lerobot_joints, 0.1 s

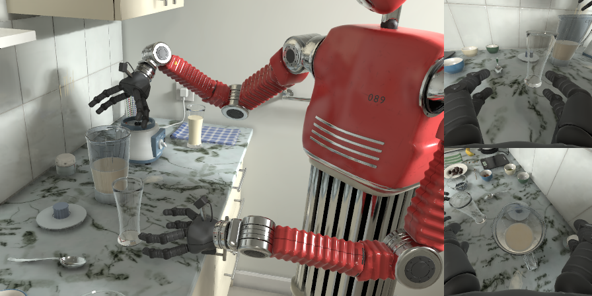R joints -3 50 34 108 -105 81 -114, 473 -522 249, 69 27 -67, 36 -93 0, 126, tips 18 -96 132, 18 94 133, -18 94 133, -18 -94 133. L joints 13 1 -35 92 -132 29 -130, 523 -143 95, 57 -80 -21, -82 -58 0, 93, tips 18 54 146, 18 -55 146, -18 -55 146, -18 55 146. Torso joints 586. Camera 889 613 651, -53 -76 -38, -83 56 5
{"right_j1.pos": -2.8, "right_j2.pos": 50.0, "right_j3.pos": 34.4, "right_j4.pos": 108.0, "right_j5.pos": -105.3, "right_j6.pos": 80.9, "right_j7.pos": -113.9, "right_grip.pos": 100, "right_thumb_x.pos": 18.4, "right_thumb_y.pos": -95.8, "right_thumb_z.pos": 131.6, "right_index_x.pos": 18.4, "right_index_y.pos": 94.5, "right_index_z.pos": 133.4, "right_middle_x.pos": -18.4, "right_middle_y.pos": 94.5, "right_middle_z.pos": 133.4, "right_ring_x.pos": -18.4, "right_ring_y.pos": -94.4, "right_ring_z.pos": 133.4, "left_j1.pos": 12.9, "left_j2.pos": 1.5, "left_j3.pos": -35.4, "left_j4.pos": 91.7, "left_j5.pos": -132.3, "left_j6.pos": 29.2, "left_j7.pos": -129.6, "left_grip.pos": 74, "left_thumb_x.pos": 18.4, "left_thumb_y.pos": 53.9, "left_thumb_z.pos": 146.5, "left_index_x.pos": 18.4, "left_index_y.pos": -55.3, "left_index_z.pos": 146.5, "left_middle_x.pos": -18.4, "left_middle_y.pos": -55.3, "left_middle_z.pos": 146.5, "left_ring_x.pos": -18.4, "left_ring_y.pos": 55.3, "left_ring_z.pos": 146.5, "t1.pos": 585.6}

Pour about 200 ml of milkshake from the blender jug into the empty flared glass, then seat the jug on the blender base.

{"right_j1.pos": -3.0, "right_j2.pos": 48.9, "right_j3.pos": 32.9, "right_j4.pos": 107.1, "right_j5.pos": -106.3, "right_j6.pos": 79.1, "right_j7.pos": -115.0, "right_grip.pos": 100, "right_thumb_x.pos": 18.4, "right_thumb_y.pos": -84.8, "right_thumb_z.pos": 139.6, "right_index_x.pos": 18.4, "right_index_y.pos": 83.4, "right_index_z.pos": 140.4, "right_middle_x.pos": -18.4, "right_middle_y.pos": 83.4, "right_middle_z.pos": 140.4, "right_ring_x.pos": -18.4, "right_ring_y.pos": -83.4, "right_ring_z.pos": 140.4, "left_j1.pos": 14.7, "left_j2.pos": -0.5, "left_j3.pos": -37.9, "left_j4.pos": 88.2, "left_j5.pos": -131.5, "left_j6.pos": 28.1, "left_j7.pos": -130.6, "left_grip.pos": 64, "left_thumb_x.pos": 18.4, "left_thumb_y.pos": 47.2, "left_thumb_z.pos": 146.5, "left_index_x.pos": 18.4, "left_index_y.pos": -50.3, "left_index_z.pos": 146.5, "left_middle_x.pos": -18.4, "left_middle_y.pos": -50.3, "left_middle_z.pos": 146.5, "left_ring_x.pos": -18.4, "left_ring_y.pos": 50.3, "left_ring_z.pos": 146.4, "t1.pos": 585.5}
